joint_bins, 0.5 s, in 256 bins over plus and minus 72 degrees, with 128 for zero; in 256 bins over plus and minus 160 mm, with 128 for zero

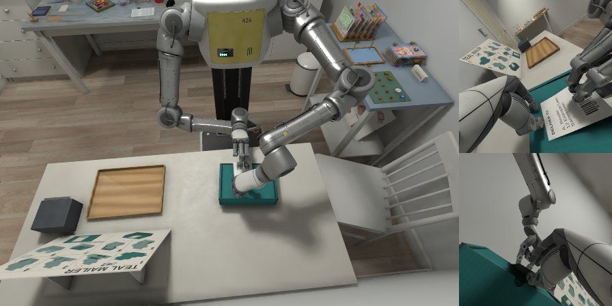R joints 26 19 -74 101 -68 -86 93, 558 -10 107, 86 -10 -50, 49 -6 87, 21, tips 15 29 134, 25 67 136, 7 66 135, -11 43 71. L joints 77 36 -81 89 96 -43 -20, 662 -24 92, -1 0 -100, -15 99 0, 7, tips 16 -34 134, 16 -68 136, 7 -47 80, -11 -43 71. Torso joints 729. Base. Camera 963 -89 873, -51 3 -86, 8 100 -1

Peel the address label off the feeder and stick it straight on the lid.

128 128 128 128 128 128 128 43 128 130 128 128 128 128 128 128 128 128 128 128 128 128 128 128 128 128 128 23 128 128 128 128 128 127 128 128 128 128 128 128 128 128 128 128
